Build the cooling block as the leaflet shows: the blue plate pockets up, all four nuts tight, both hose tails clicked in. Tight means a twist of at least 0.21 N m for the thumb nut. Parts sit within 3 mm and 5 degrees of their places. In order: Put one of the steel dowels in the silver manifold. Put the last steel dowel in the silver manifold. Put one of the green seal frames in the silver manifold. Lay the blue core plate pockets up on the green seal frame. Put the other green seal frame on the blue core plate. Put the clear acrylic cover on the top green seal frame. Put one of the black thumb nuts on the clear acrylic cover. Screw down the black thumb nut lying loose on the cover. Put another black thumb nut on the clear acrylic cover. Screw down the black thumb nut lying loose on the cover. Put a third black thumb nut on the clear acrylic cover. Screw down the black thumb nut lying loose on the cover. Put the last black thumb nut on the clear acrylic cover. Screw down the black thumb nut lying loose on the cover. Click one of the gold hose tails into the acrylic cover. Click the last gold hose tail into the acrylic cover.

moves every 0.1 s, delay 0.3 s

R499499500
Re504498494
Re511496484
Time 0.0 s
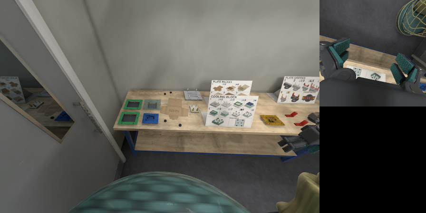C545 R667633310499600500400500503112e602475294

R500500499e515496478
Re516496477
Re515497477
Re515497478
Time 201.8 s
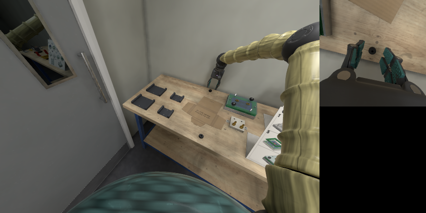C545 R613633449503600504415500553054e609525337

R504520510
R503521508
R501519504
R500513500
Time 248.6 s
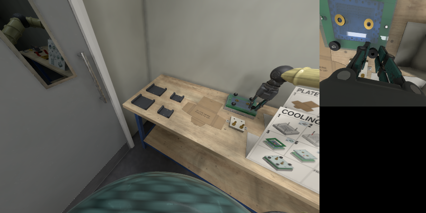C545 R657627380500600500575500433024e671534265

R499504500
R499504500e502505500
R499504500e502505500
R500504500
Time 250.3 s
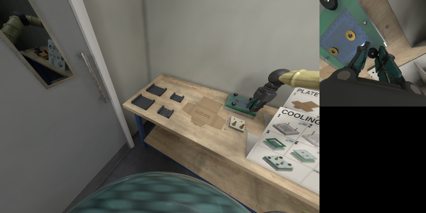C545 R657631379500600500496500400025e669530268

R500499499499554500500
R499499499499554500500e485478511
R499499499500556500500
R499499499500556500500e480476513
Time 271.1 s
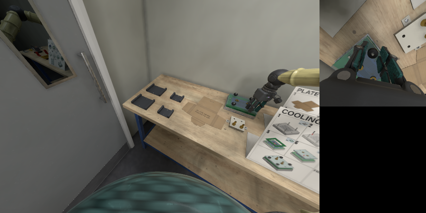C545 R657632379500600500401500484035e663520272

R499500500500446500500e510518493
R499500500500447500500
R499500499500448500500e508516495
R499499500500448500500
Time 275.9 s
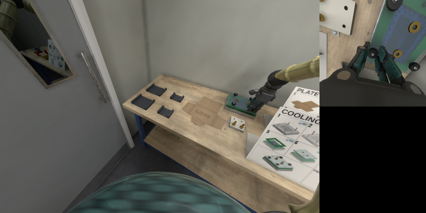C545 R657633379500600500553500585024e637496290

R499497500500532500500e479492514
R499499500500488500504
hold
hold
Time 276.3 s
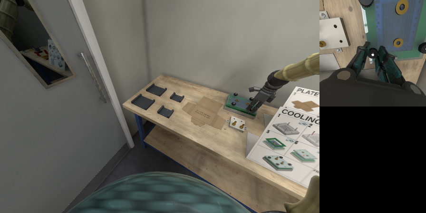C545 R657633379500600500585500552025e628492296

hold
hold
R500500500500508500490e498500501
R500500500500516500500
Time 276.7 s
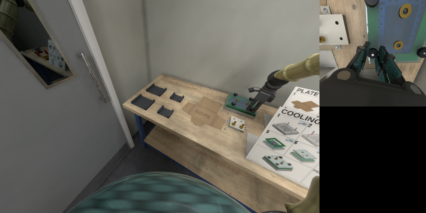C544 R656633380499600501576500565025e629493295

R499499500500517500500
R499499500500515500500
R500499500500510500500
hold
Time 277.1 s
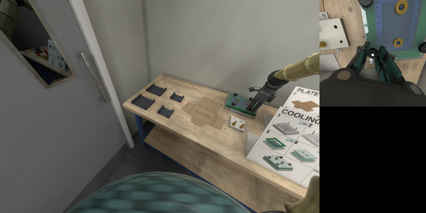C544 R657633380500600500584500554025e628493296

hold
R500499499500502500513
hold
hold
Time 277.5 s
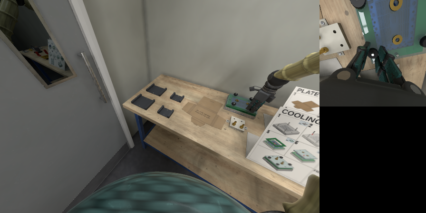C545 R657633379500600500589500546024e626492297

R499500500
R499500500
hold
hold
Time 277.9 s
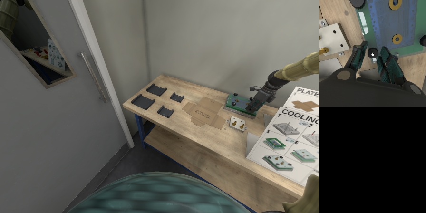C544 R657632379500600500589500545038e626492298

R499493500
R500487501500499500504
R504479506500494500500e505496490
R508475513500487500500e511501490
R515482524500478500500e518513497
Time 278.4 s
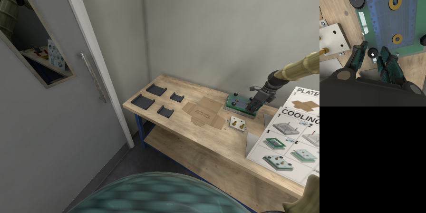C545 R657632379500600500589500545038e625491297

R521492533500470499500e523525506
R523498536500466499500e524531510
R523498536500466499500e522533512
R521497533500468499500
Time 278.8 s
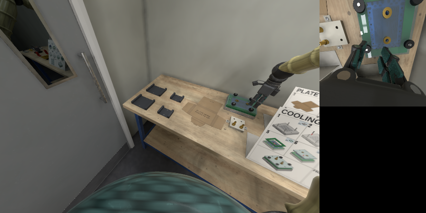C544 R661623386500600500579500561042e630493295

R519497530500472500500
R514503523501479500500
R509508515501486499500
R504509507501492499500
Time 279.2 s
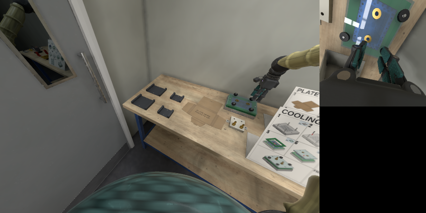C544 R670622401500600499541501591042e638506300

R500507502
R498504500
hold
hold
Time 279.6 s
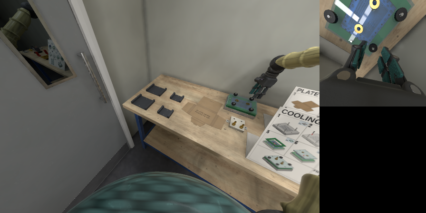C545 R675625408500600499518501598042e641514304

hold
hold
R499503499
R499507499
R499511500
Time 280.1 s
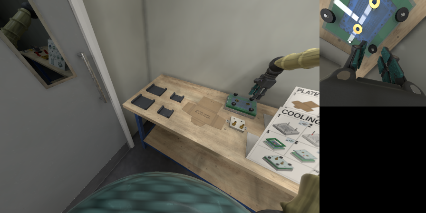C545 R675626408500600500518500598042e641515305

R499513500
R499511500e503507502
R499506500
R499502499
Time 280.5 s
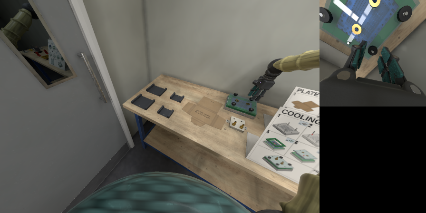C545 R675630408500600500518500598042e641516306

hold
hold
R499499500500500500460
R499499500500500500460
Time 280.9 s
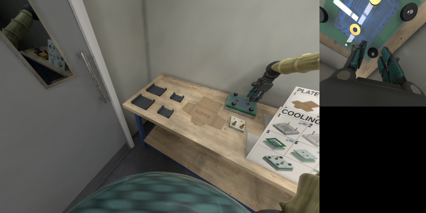C545 R675632408500600500518500598042e642518306

R499499500500500500464
hold
hold
hold
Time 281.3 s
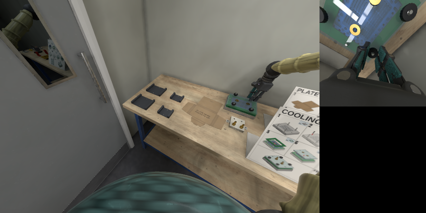C545 R675632408500600500518500598025e642518306

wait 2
R499499500500505500500
R499499500500510500500
R499499500500512500500
R499499500500510500500
R499499500500506500500
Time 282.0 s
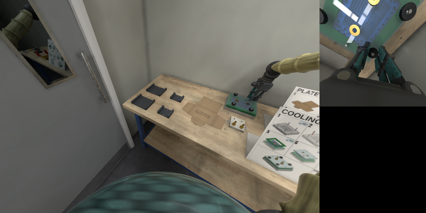C545 R675632408500600500521500598024e642518306

hold
hold
R499499500500502500513
hold
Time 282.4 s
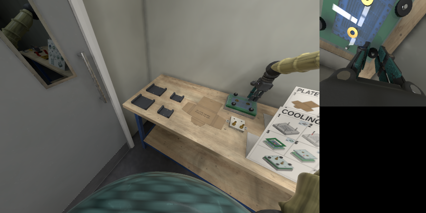C545 R675632408500600500530500595024e640517307

hold
hold
R500499499
R500499499500501500500
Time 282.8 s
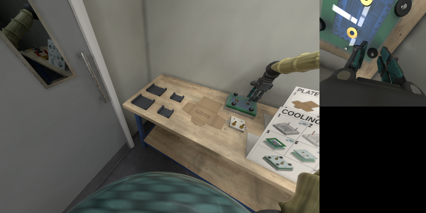C545 R674632408500600500531500595038e640517307

hold
hold
R499493500
R498486499500499500497
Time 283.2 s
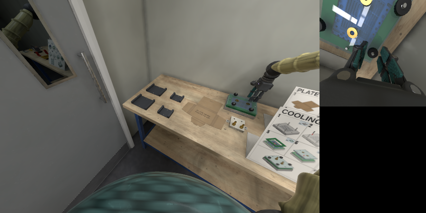C545 R675632408500600500533500595038e640517307

R495475495500497500500e501487488
R490469488500492500500e502480480
R480477475500484500500e505476470
R470492464500476500500e508477464
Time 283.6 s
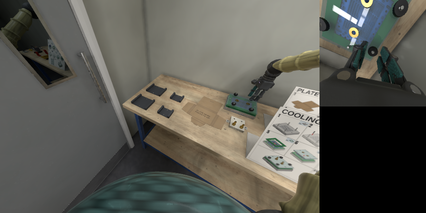C545 R674629407500600500532500595035e640515307

R466500458499472500500e510480461
R466501457499472500500e510483461
R466501458499472500500e510486462
R465501457499471500500e511489463
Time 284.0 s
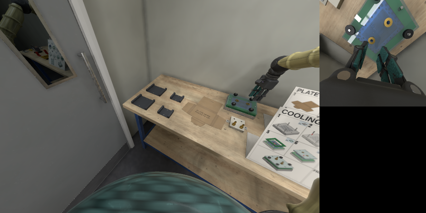C545 R665622396500600501505499600035e642506295

R465500458499471500500e510491463
R466501458499472501500e509494465
R466502458499472501500e509495466
R466501458499472500500e509496467
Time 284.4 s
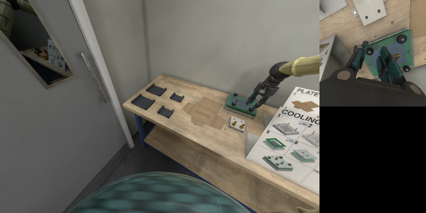C544 R650622377501600501463500593035e646499278

R467502460499474500500e508498470
R470504464499476500500e507501475
R480512476499484500500
R490519487499491501500
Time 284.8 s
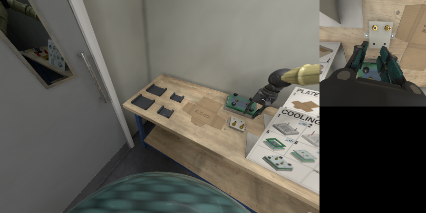C544 R636623359501600501428500570035e650496262

R497518496
R499513499
hold
R499501499
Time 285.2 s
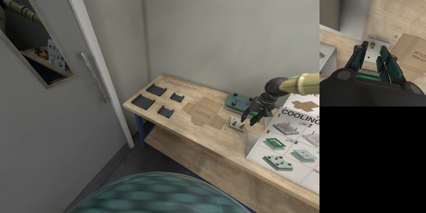C545 R629628350500600500415500553035e653497256

hold
hold
hold
hold
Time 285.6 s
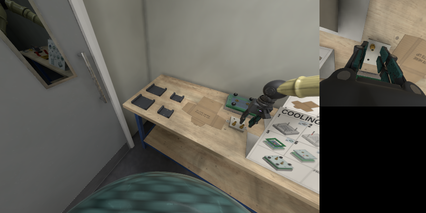C544 R629631350500600500415500553035e653498258

R499504500500500499491e501503503
R500510499
R500516499
R500518500
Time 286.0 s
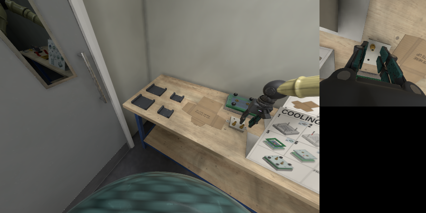C544 R629631350500600500415500553034e653498258

R499515500
R499509500
hold
R499501499
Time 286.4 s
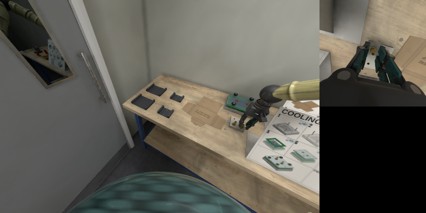C545 R629638350500600500415500553026e653500262

R499500500500500500474
hold
hold
hold
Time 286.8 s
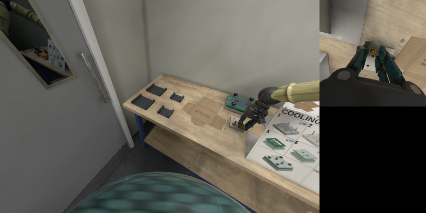C544 R629639350500600500415500553026e653501264

hold
hold
R500493500e502500494
R500486501e502498491
